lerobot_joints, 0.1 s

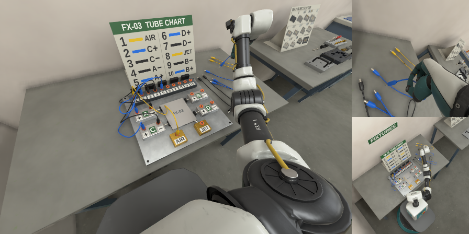R joints 63 44 66 16 -90 20, 567 -636 137, 0 0 -100, 72 -69 0, 0, tips 18 40 106, 20 49 107, 7 44 63, -10 43 56, -22 42 51. Torso joints 208. Base. Head -27 48. Camera 143 -41 486, 46 -30 -84, -45 -89 7
{"j1.pos": 63.3, "j2.pos": 44.2, "j3.pos": 66.2, "j4.pos": 15.8, "j5.pos": -89.7, "j6.pos": 19.7, "grip.pos": 0, "thumb_x.pos": 18.3, "thumb_y.pos": 40.5, "thumb_z.pos": 105.9, "index_x.pos": 19.6, "index_y.pos": 48.9, "index_z.pos": 106.8, "middle_x.pos": 6.9, "middle_y.pos": 44.5, "middle_z.pos": 63.0, "ring_x.pos": -10.0, "ring_y.pos": 43.2, "ring_z.pos": 56.0, "little_x.pos": -21.8, "little_y.pos": 41.8, "little_z.pos": 51.1, "t1.pos": 207.6, "forward.pos": 0.0, "left.pos": 0.0, "turn_left.pos": 0.0, "pan.pos": -26.9, "tilt.pos": 48.0}

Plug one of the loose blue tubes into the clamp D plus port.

{"j1.pos": 64.5, "j2.pos": 43.3, "j3.pos": 64.0, "j4.pos": 13.0, "j5.pos": -88.8, "j6.pos": 20.9, "grip.pos": 0, "thumb_x.pos": 21.1, "thumb_y.pos": 61.1, "thumb_z.pos": 90.4, "index_x.pos": 24.8, "index_y.pos": 29.1, "index_z.pos": 90.9, "middle_x.pos": 6.9, "middle_y.pos": 44.3, "middle_z.pos": 63.6, "ring_x.pos": -10.1, "ring_y.pos": 42.8, "ring_z.pos": 55.3, "little_x.pos": -21.2, "little_y.pos": 41.0, "little_z.pos": 51.4, "t1.pos": 207.6, "forward.pos": 0.0, "left.pos": 0.0, "turn_left.pos": 0.0, "pan.pos": -26.9, "tilt.pos": 48.0}
